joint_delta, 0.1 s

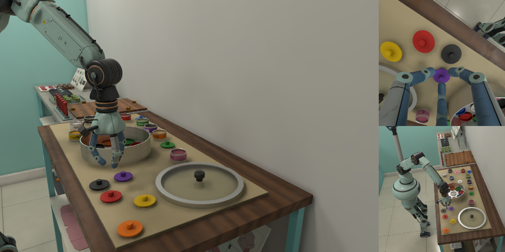R joints 48 46 82 5 49 -141, 394 -436 88, 1 0 -100, 0 100 0, 31, tips 0 -24 147, 20 12 146, -20 12 146. Torso joints 318. Base. Camera 162 -1221 444, 51 81 -30, 85 -53 1

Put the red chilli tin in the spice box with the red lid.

R540540444499516461501t500500500i500501500m499501500
